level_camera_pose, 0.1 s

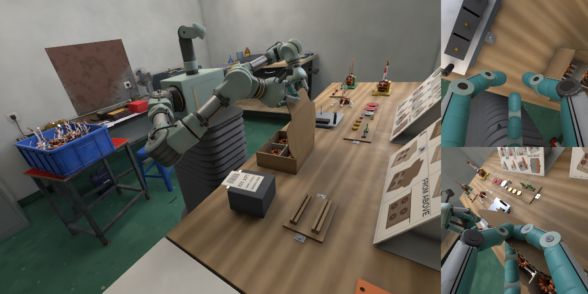R 221 218 702, 81 42 41, -20 85 -48, 0, tips 0 -8 146, 3 2 145, -12 2 145. L 337 319 989, 7 93 -35, 35 -36 -87, 25, tips 0 20 147, 18 -10 146, -18 -10 147. Base. Camera 472, -7 46 89, 99 16 0
R555554425581542541480585452000t500500500i500500500m500500500 L584580497507593465535464413025t500500500i500500500m500500500 B500500500

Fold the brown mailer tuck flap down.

R559559423587533536494580441006t500516491i484491487m519494489 L584580497507593465535465413026
